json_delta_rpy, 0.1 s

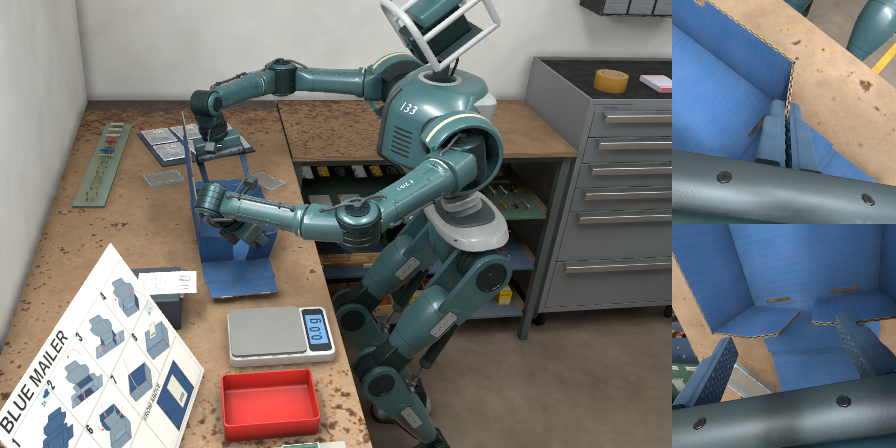R 513 -119 96, -22 -1 -97, 97 2 -23, 89. L 468 136 68, -54 -42 -72, -49 86 -14, 2. Base. Camera 691 1509 913, -24 -83 -50, -97 24 6

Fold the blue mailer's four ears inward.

{"right": {"grip": 0.82}, "left": {"position": {"x": 0.3, "y": 0.1, "z": -0.1}, "rotation": {"roll": 0.1, "pitch": 0.1, "yaw": 0.2}, "grip": 0.00}}
